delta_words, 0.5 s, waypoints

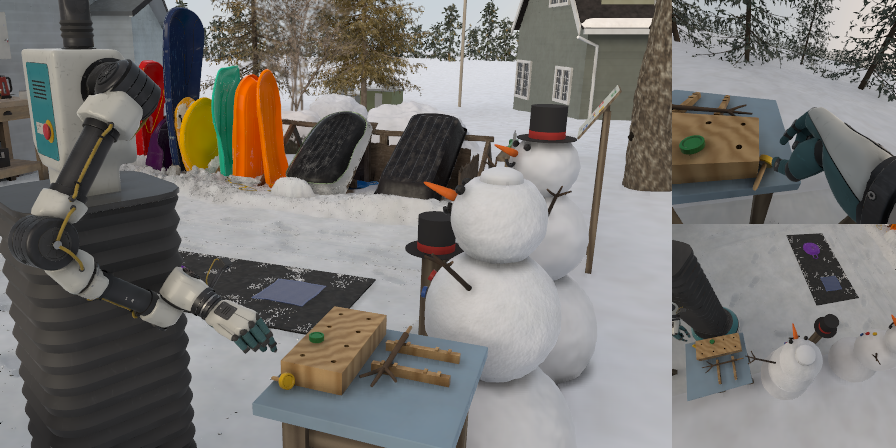R -147 630 1205, 55 83 12, 64 -32 -70, 12, tips 15 28 125, 15 65 125, 6 43 74, -10 40 66, -21 39 60. Base. Camera 1451, 0 28 96, 100 0 0

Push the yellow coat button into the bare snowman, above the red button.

R right 28 down 59 near 6 tipaway 0 open 1t500500500i500501500m500500499r500500500l500500500 B500500500
